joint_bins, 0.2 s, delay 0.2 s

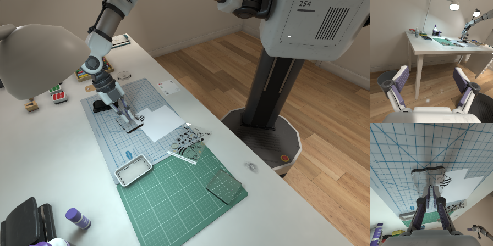R joints 128 58 68 -16 -60 -89, 497 -612 37, 7 36 -93, -79 59 17, 8. L joints 100 36 62 72 -91 44, 637 367 89, 34 -94 -7, -93 -35 14, 96. Torso joints 554. Camera 934 -298 532, -66 -15 -73, -21 98 -1

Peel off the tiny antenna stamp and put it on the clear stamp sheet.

128 127 128 129 129 128 26 127 128 127 129 128 129 255 128
